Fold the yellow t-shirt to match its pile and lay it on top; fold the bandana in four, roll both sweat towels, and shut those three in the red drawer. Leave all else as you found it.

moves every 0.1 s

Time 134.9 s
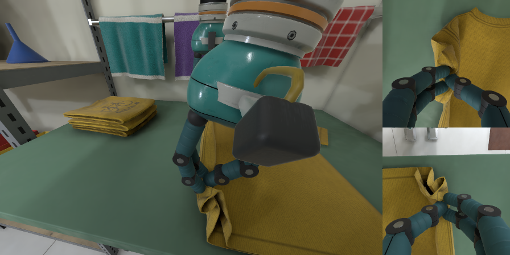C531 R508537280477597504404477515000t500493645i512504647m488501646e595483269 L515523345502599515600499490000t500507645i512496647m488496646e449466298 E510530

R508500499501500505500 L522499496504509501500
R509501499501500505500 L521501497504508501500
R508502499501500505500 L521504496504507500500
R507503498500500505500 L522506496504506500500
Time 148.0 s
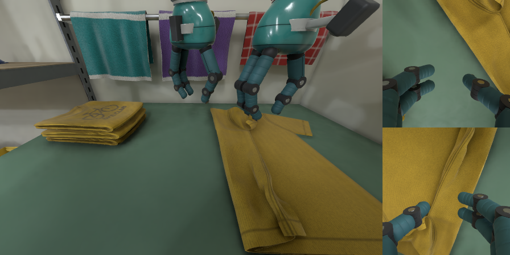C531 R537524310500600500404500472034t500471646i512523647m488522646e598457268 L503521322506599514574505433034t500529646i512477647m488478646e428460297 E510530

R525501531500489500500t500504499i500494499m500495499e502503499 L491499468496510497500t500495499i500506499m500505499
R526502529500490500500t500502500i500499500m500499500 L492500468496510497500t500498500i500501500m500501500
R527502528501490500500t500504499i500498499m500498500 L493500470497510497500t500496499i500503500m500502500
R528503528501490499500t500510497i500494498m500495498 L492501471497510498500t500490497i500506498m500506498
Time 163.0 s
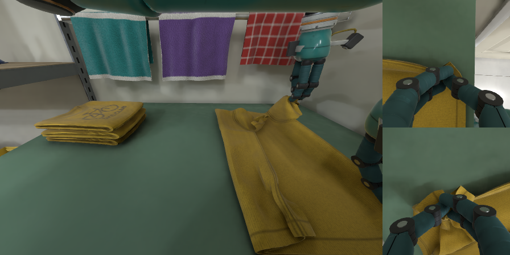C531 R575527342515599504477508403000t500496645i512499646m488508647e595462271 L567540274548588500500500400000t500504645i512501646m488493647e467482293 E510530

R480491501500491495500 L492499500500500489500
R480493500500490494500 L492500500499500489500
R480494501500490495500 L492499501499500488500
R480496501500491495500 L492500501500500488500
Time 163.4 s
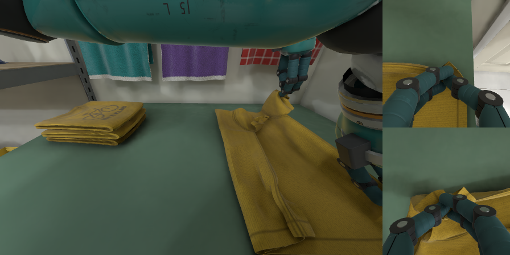C531 R567524342522597507492509401000t500496645i512499646m488508647e589459273 L564539274562578499500500400000t500504645i512501646m488493647e456488295 E510530

R479500500500491494500 L492501500500500489500
R480503501499491494500 L492501500500500489500
R480507501499492494500 L492502501500500490500
R480509501500493494500 L493503501500500491500
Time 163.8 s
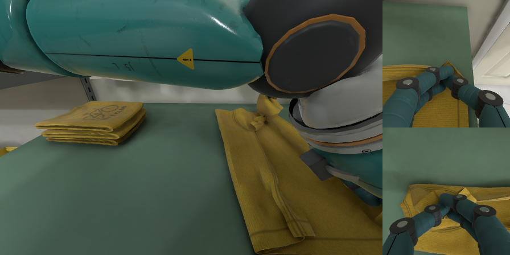C531 R558525343529595510506508401000t500496645i512499646m488508647e582460276 L560540274574567499499500400000t500504645i512501646m488493647e445496294 E510530

R481510500499492495500 L494504500500500491500
R482511501499492495500 L494504500500500491500
R482512501499493494500 L493504501500500490500
R482513501499493494500 L493504501500500490500
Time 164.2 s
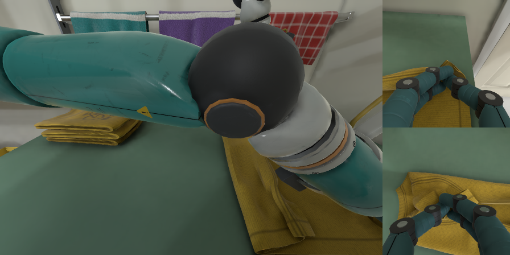C531 R550530343536593512518506402000t500496645i512499646m488508647e574462278 L558541274583556499499500400000t500504645i512501646m488493647e437505290 E510530

R483513501499493495500 L494504500500500491500
R484513501499493495500 L495504500500500491500
R485515500499493495500 L495505500500500491500
R485516500498494495500e478507503 L494506500500499491500
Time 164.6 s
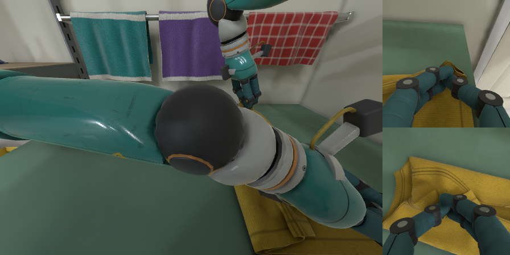C531 R543536343542590515529502404000t500496645i512499646m488508647e566466279 L556542274590544499499500400000t500504645i512501646m488493647e430513285 E510530

R486517501498494494500 L495506500500499491500e486522484
R487515502499494495500 L496505500500500492500e488519484
R493510501499496497500 L497503500500500495500e493511490
R498502500500498499500 Le497504496
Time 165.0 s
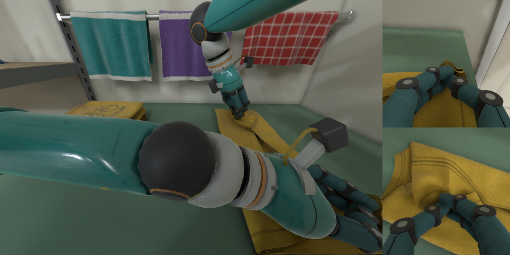C531 R538541344547587516536498407000t500496645i512499646m488508647e557470280 L554544274594534500500500400000t500504645i512501646m488493647e425520279 E510530

hold
hold
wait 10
Rt500522487 Li500515491
Rt500514491i500492494m500487493 Lt500487491i500508494m500511494
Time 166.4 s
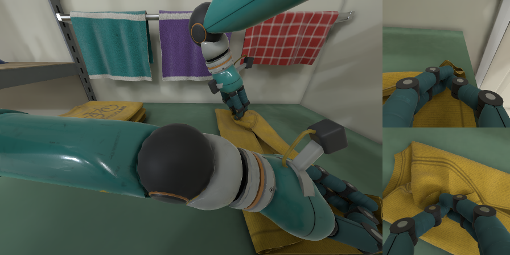C531 R538541343547587517537498407000t500496645i512499646m488508647e558469280 L554544274594534500500500400000t500504645i512501646m488493647e425520279 E510530

Rt500496498i500509500m500502498 Lt500504498i500491500m500497499
Rt500484500i500517501m500513500 Lt500513500i500483501m500487500
Rt500484501i500521501m500515500 Lt500516501i500479501m500484501
Rt500483502m500513501 Lt500516502
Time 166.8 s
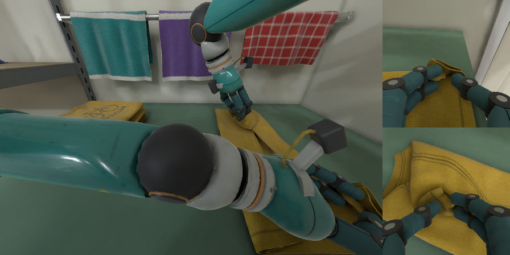C531 R538541343547587517537498407019t500482645i512516647m488519646e558469280 L554544274594534500500500400018t500517645i512484646m488481647e425520279 E510530

Rt500492500m500506500 Lm500494500
Lt500504500
hold
hold
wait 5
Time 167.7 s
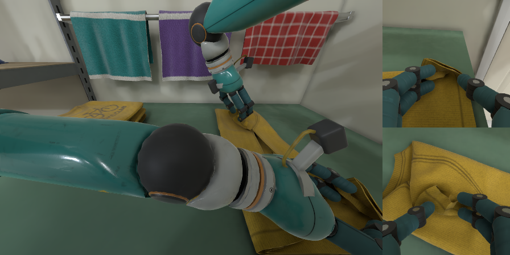C531 R538541343547587517537498407029t500476645i512522647m488523647e558469280 L554544274594534500500500400029t500523645i512478646m488477646e425520279 E510530

R495497500 L491498501500500501500e491499498
R490493500500501501500 L482495501500500502500e483497498
R490488499501502504500 L480489501500500505500e484488504
R493486498502503506500 L483486502500500508500e490479512
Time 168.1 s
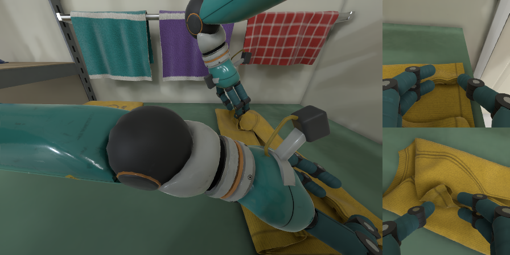C531 R535538343544588517535500406029t500476645i512522647m488523647e557468280 L547541274592539500500500400029t500524645i512478646m488477646e420518279 E510530

R497484498502503505500 L485483503500501509500e492474515
R497486497501502505500 L485484503500501508500e492474514
R497485497501502505500 L484483503500500508500e493472514
R499486497501503505500 L484484503500500509500
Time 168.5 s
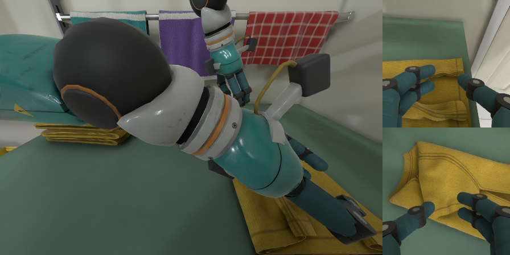C531 R533531342537591517531505405029t500476645i512522647m488523647e561463280 L540534275586551500500500400029t500524645i512478646m488477646e416507285 E510530

R501489496501505507500 L485486503500500512500
R503490496501507509500 L485488503500500514500
R505490496502507509500 L483488504500501515500
R505491496502506508500 L481488504500501515500
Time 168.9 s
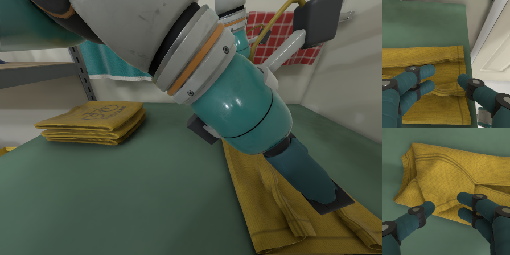C531 R534526340527595516521511403029t500476645i512522647m488523647e569460279 L532529277574567500499500400029t500524645i512478646m488477646e415491291 E510530

R505490495501506508500 L481488504500500514500
R506491495501506507500 L481489503500500513500
R507491495502506507500 L481489503500501512500
R507491495501505507500 L481490504501501512500
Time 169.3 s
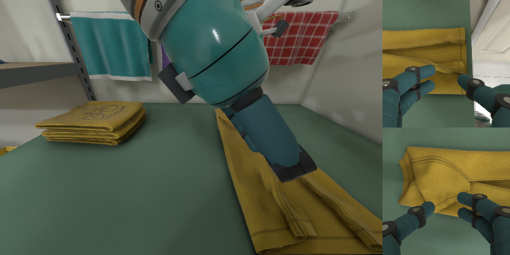C531 R537522338518597516511515402029t500476645i512522647m488523647e578458277 L523524278560580499499500400029t500524645i512478646m488477646e415478294 E510530

R507491495501505506500 L481490504500500512500e499472501
R507492495501505506500 L481490504500500511500e498474500
R507492495501505506500 L481490505500500511500
R507494495501504506500 L482492504500500510500
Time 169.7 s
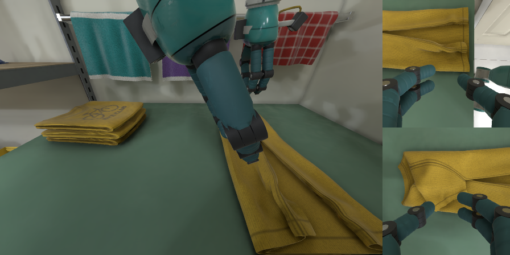C531 R539519336511598517502517401029t500476645i512522647m488523647e585457274 L514520280546589500500500400029t500524645i512478646m488477646e414467294 E510530

R504495497 L489494503500500506500
R501498499500501501500 L496498501
hold
hold
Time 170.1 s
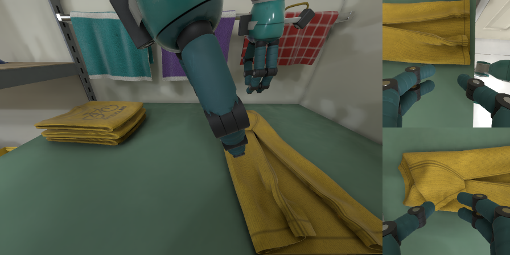C531 R540518336509598517500517401029t500476645i512522647m488523647e588457273 L512519281543591500500500400029t500524645i512478646m488477646e414464294 E510530

hold
hold
L501500500
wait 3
E508500
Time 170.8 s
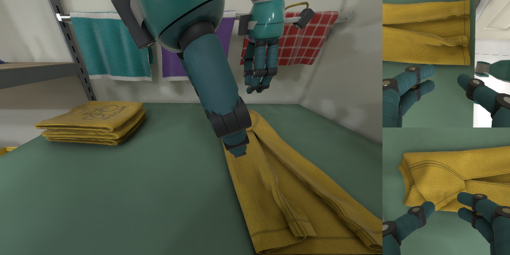C531 R540518335509598517500517401029t500476645i512522647m488523647e588457273 L512519281543591500499500400029t500524645i512478646m488477646e414464294 E510530

E532500
E563500
E587500
E593500
